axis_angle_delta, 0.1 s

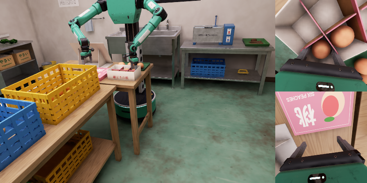R 632 -182 910, 0 -1 -100, 100 1 0, 110. L 584 275 855, 0 0 -100, -70 -71 0, 77. Base. Camera 2125 919 1435, -84 -34 -43, -35 94 -7

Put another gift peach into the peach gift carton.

right position: 0.0 0.0 0.0; gripper: 11.0
left position: -0.1 0.0 0.1; rotation: 0.99 0.03 0.12 0.1; gripper: 8.2
base: 0.0 0.0 0.0
